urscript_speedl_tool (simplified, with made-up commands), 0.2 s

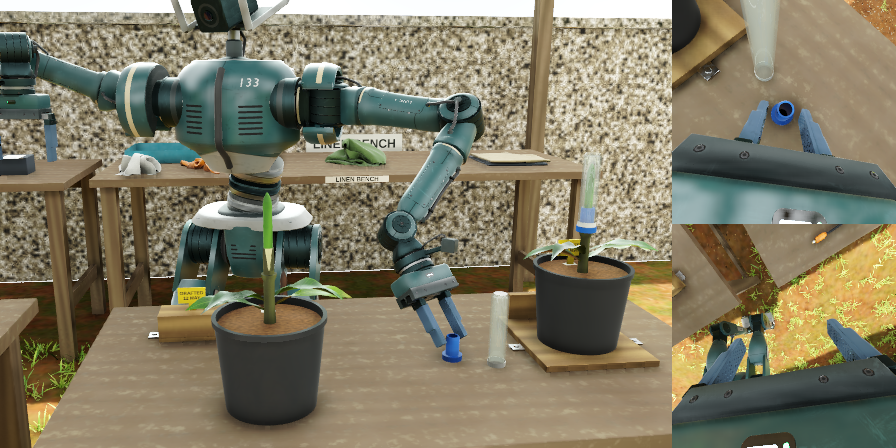R -631 178 1359, 0 100 0, -99 0 16, 110. L 197 453 1086, 41 76 -50, -78 1 -62, 42. Base. Camera 493, 0 23 97, 100 0 0

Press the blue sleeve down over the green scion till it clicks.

right: speedl(in_tool([0.000, 0.000, 0.000, 0.00, 0.00, 0.00]), a=5)
right: rq_move(0)
left: speedl(in_tool([-0.005, -0.003, 0.058, 0.00, 0.00, 0.00]), a=5)
left: rq_move(157)
set_base([0.000, 0.000, 0.00])
